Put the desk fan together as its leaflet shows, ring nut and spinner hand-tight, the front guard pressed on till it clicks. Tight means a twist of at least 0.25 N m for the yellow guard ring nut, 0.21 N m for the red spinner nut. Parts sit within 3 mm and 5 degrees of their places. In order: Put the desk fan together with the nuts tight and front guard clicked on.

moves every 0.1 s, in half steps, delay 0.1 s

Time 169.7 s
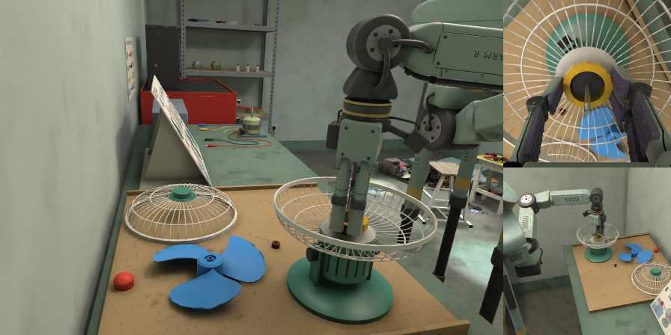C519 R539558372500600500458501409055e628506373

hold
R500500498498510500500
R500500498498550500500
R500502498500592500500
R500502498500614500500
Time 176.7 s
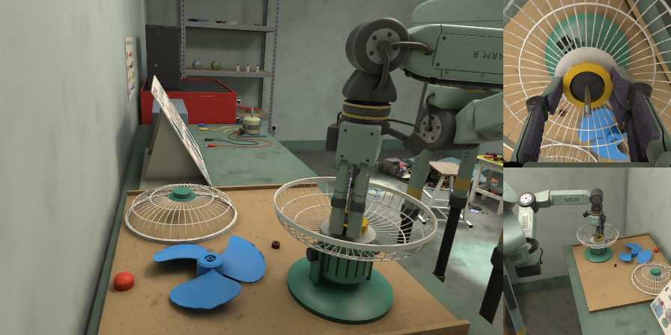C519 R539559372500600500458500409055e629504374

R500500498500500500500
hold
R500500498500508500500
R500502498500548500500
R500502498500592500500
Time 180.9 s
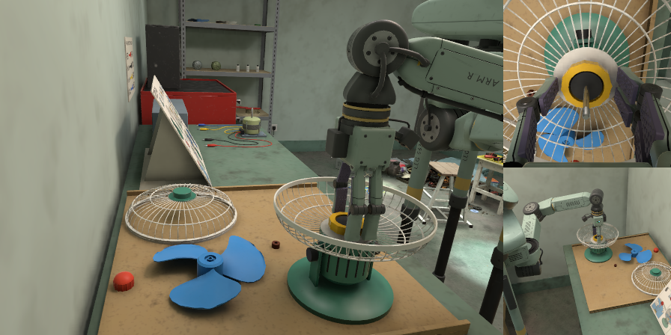C519 R539560372500600500517500402069e626521368

R500500500500390500500
R500500500500388500500
R500500500500386500500
R500500500500388500500
R500500500500386500500
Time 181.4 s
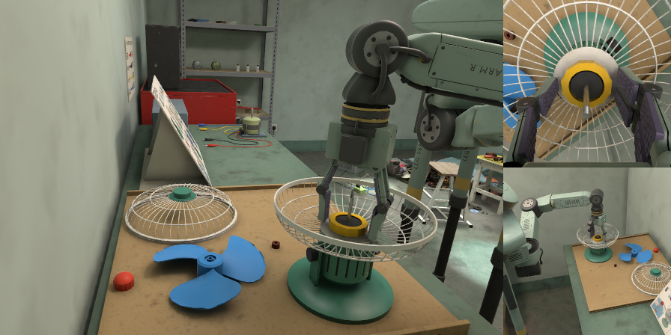C519 R539560372500600500590500457069e628513371

R502500500500388500500
R500500500500388500500e503486506
R500500500500388500500e500494502
R500500500500388500500e500506498
R500498500500388500500
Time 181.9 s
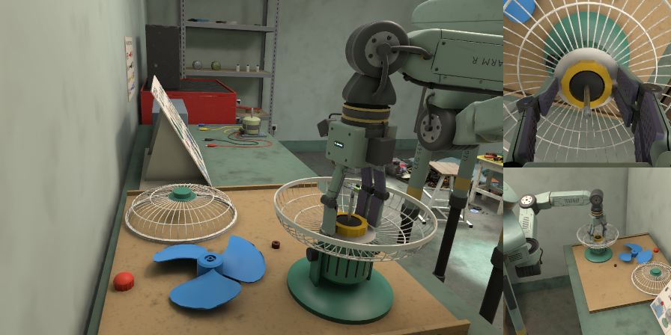C519 R539560372500600500581500558069e628507373

R500500500500388500500e500504498
R500500500500386500500e500502498
R500502500500390500500e500500500
R500500500500386500500e500500500
R500498500500388500500e500506498
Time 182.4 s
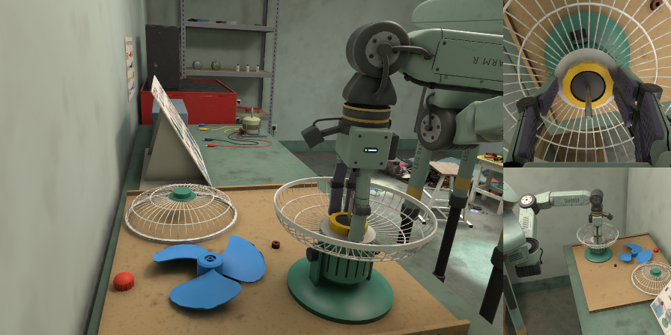C519 R539560372500600500489500599069e629507373

R500500500500386500500e500506498
R500500500500388500500e500496502
R500500500500388500500e498500500
R500500500500388498500
R500500500500388500500e498502498
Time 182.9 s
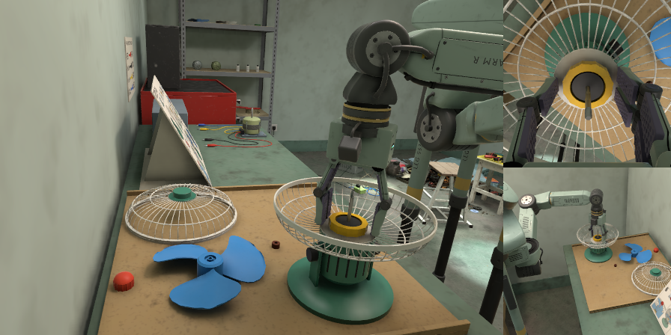C519 R539560372500600500408500539069e629508373

R500498500500386500500e498502498
R500502500500388500500e500502500
R500500500500388500500e500496502
R500500502500392500500
R500500500500412500500
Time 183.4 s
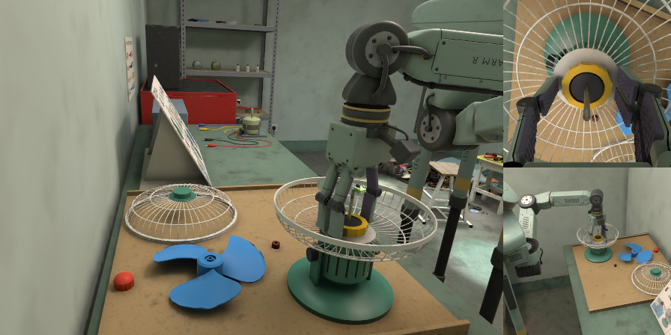C519 R538560372500600500421500439069e629507373

R500500500500436500474e501484508
R500500500500466500500
R500500500500488500500
hold
hold
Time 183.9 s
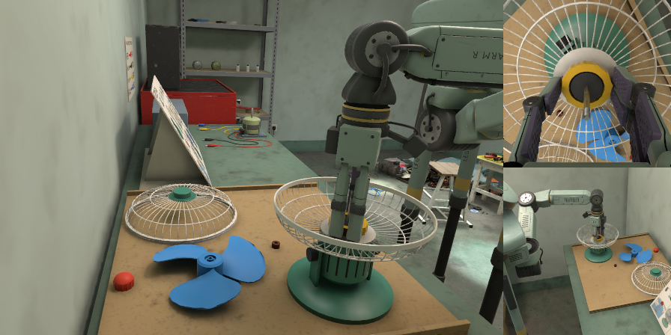C519 R539560372500600500461500408056e629503375

hold
hold
hold
R500500498500508500500
R500500498500550500500
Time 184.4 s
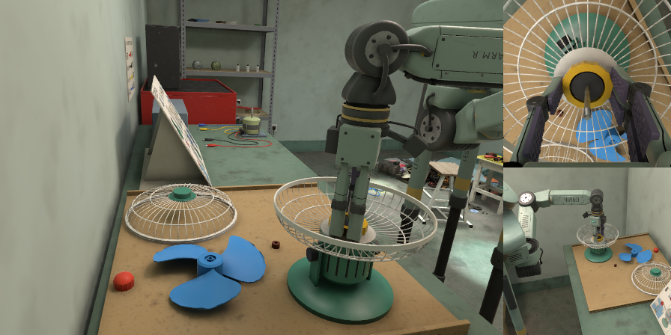C519 R539560372500600500461500408055e629503375

R500500498500594500500
R500500500500614500500
R500500500500618500500
R500500500500618500500
R500500500500616500500e495544485
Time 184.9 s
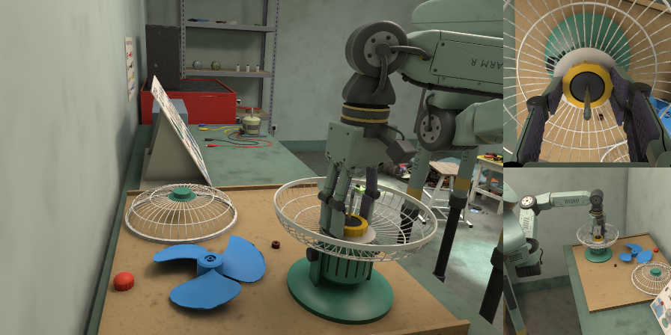C519 R539560372500600500406500465055e628510372

R500500500500618500500
R500500500502618500500e500506498
R500500500502620500500
R502500500500618500500e500506498
R502500500500618500500e502494502
